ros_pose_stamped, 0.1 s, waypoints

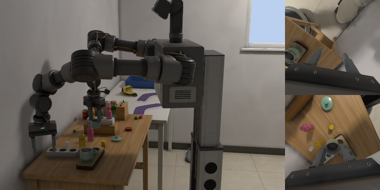R 449 -97 174, 0 -1 -100, -80 60 0, 46. L 641 220 151, 0 0 -100, 97 25 0, 68. Camera 309 1539 733, -6 -96 -26, -100 7 0
right_pose: {position: {x: 0.4492, y: -0.0969, z: 0.1740}, orientation: {x: 0.446, y: -0.895, z: 0.003, w: 0.003}}
right_gripper: {position: 0.0456}
left_pose: {position: {x: 0.6408, y: 0.2203, z: 0.1513}, orientation: {x: 0.612, y: 0.791, z: 0.001, w: 0.001}}
left_gripper: {position: 0.0675}

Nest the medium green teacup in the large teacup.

right_pose: {position: {x: 0.4572, y: -0.0218, z: 0.1433}, orientation: {x: 0.418, y: -0.909, z: -0.001, w: -0.001}}
right_gripper: {position: 0.0357}
left_pose: {position: {x: 0.6400, y: 0.2194, z: 0.1517}, orientation: {x: 0.612, y: 0.791, z: 0.002, w: -0.002}}
